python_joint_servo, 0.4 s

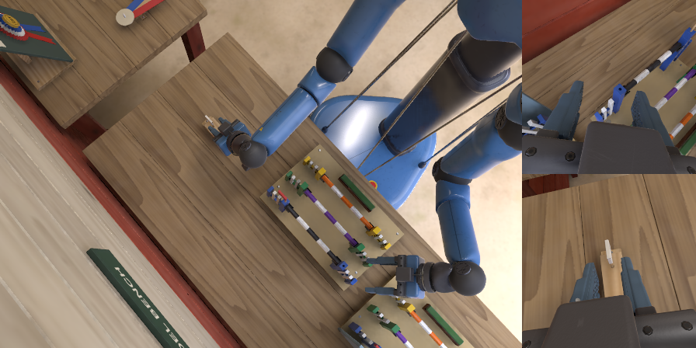R joints -21 24 63 -46 -92 96, 590 -194 104, 20 -70 -69, -96 -26 -1, 30. L joints 53 -1 129 54 -105 -62, 421 374 289, 70 -36 -61, -53 -84 -12, 60. Torso joints 759. Base. Camera 658 224 1506, -8 -16 -98, -90 44 0
right.servo_j([-0.364, 0.426, 1.104, -0.807, -1.608, 1.670])
right.gripper.move(0.030)
left.servo_j([0.917, -0.022, 2.254, 0.940, -1.839, -1.088])
left.gripper.move(0.060)
torso.move(0.759)
base.move(0.000, 0.000, 0.000)

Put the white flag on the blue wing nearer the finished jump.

right.servo_j([-0.363, 0.425, 1.105, -0.807, -1.607, 1.666])
left.servo_j([1.164, 0.028, 2.175, 0.947, -1.813, -1.107])
